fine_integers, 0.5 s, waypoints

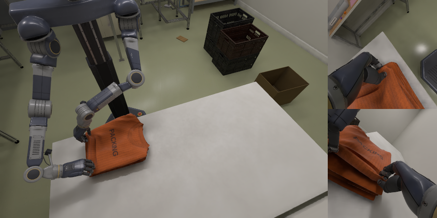R 540 -276 881, 4 31 -95, 14 94 31, 1, tips 20 44 122, 26 60 126, 5 59 126, -13 52 122, -28 53 110. L 344 -239 881, 3 20 -98, 13 97 20, 2, tips 16 -42 123, 16 -60 126, 4 -58 126, -13 -53 122, -28 -53 110. Base. Camera 941 -35 1748, -52 26 -81, 47 88 -1
54001,-27644,88137,2276,30751,4906,53,2020,4405,12229,2592,6043,12626,453,5872,12611,-1287,5163,12206,-2808,5310,10952,34351,-23877,88072,2135,31030,3211,233,1645,-4169,12288,1580,-6044,12611,352,-5761,12582,-1293,-5254,12178,-2752,-5281,10961,0,0,0

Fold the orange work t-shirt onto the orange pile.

53910,-28660,88290,2251,30729,4883,0,1921,6860,10929,2001,3980,11807,494,4731,12064,-1285,5231,12200,-2804,5408,10952,34215,-24697,88329,2273,31021,3223,0,1895,-6869,10939,1982,-3851,11726,451,-4699,12079,-1236,-5203,12135,-2748,-5379,10961,-4,9,1
